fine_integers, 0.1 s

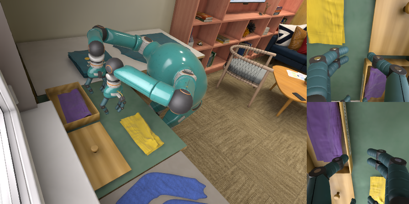R 528 27 112, 5 1 -100, -99 -11 -5, 40, tips 0 -29 145, 12 28 147, -12 28 146. L 504 201 111, 4 1 -100, 99 12 4, 39, tips 0 29 145, 12 -28 147, -12 -28 147. Base. Camera 725 820 724, -46 -62 -64, -86 49 14
52803,2716,11207,-23144,20687,-514,3963,0,-2900,14533,1151,2764,14669,-1152,2783,14632,50379,20117,11083,20698,23305,581,3948,0,2887,14549,1152,-2770,14658,-1151,-2772,14666,0,0,0

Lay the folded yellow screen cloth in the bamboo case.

49285,6299,10747,-23319,20697,-397,3964,0,-2873,14523,1151,2783,14659,-1151,2784,14618,46975,23759,10726,20764,23390,397,3965,0,2898,14546,1151,-2781,14652,-1152,-2783,14659,-7,4,0
